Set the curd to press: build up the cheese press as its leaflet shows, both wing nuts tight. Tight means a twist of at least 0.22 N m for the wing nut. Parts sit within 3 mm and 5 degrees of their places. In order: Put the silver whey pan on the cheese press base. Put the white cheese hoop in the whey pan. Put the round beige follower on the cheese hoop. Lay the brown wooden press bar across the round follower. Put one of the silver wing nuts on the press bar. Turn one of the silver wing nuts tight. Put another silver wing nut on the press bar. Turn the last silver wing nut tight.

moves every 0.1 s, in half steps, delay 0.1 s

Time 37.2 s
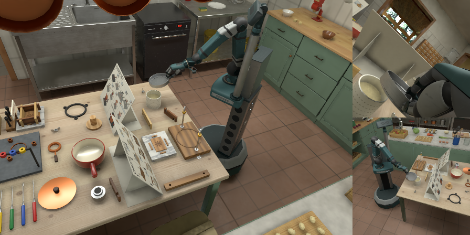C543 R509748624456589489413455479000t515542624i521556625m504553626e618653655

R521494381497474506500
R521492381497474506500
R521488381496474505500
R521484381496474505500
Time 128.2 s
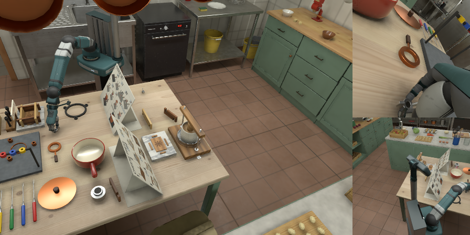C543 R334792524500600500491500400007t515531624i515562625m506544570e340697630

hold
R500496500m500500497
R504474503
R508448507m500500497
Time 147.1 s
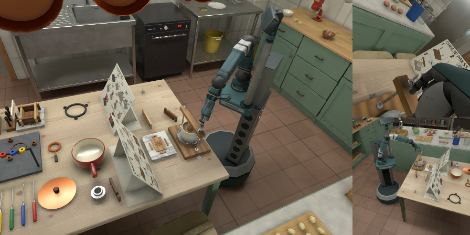C543 R564741509499600500446499416033t515514625i514580625m506543574e623661606

R506502453
R487502452
R472502463500502500500i501502500
R461500478500504500500i500504500
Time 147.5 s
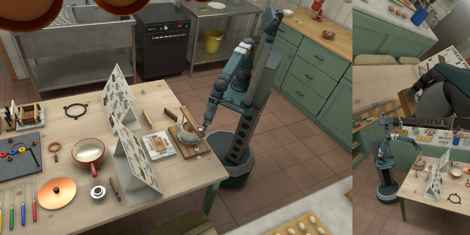C543 R565741500499600500449500414030t515514625i515575625m507543574e621664600

R455500497500506500500
R458500514500508500500i499505501
R469500531500508500500
R481498545500506500500i499503500
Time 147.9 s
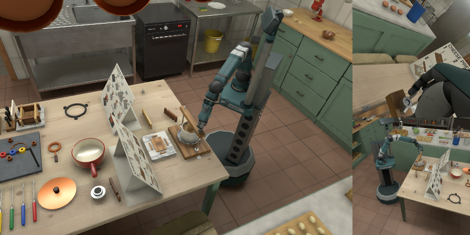C543 R557741499500600500446500416031t515515625i516578625m507543574e617667597

R499500548500504500500
R516500546
R530500534
R541500521500496500500i500496500
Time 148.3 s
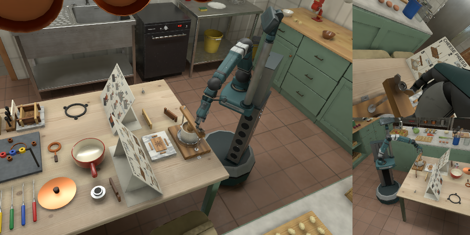C543 R557741507500600500443500418034t515515625i515583626m507543574e619664602

R544500501500492500500i500495500
R540500482500492500500i501494500
R529500466500492500500
R516500455502492499500i501497500
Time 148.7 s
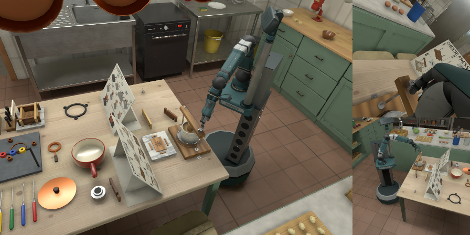C543 R564741508499600500446499416033t515514625i514580625m507543574e623661605

R499502453
R481502458500500500500
R467502470i501503500
R457500485498506501500
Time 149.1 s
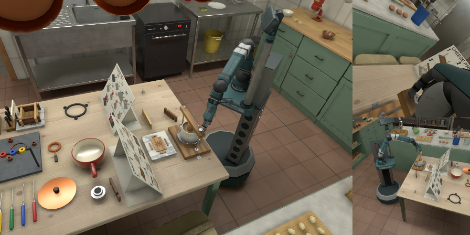C543 R565741500500600501449500414030t515514625i515575625m507543574e620665599

R456500504500508500500i500505500
R463500523500508500500
R475500537500508500500i499504500
R487500546
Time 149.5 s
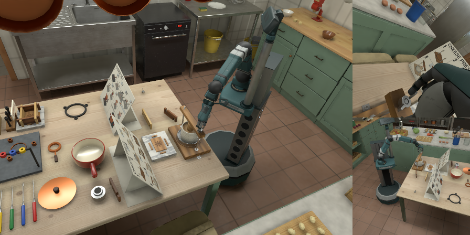C543 R557742499500600501445500416032t515515625i516578625m507543574e617667597

R506500547500504500500i499501500
R523500542500500500500i499499500
R534500529500498500500i499497500
R544500512500494500500
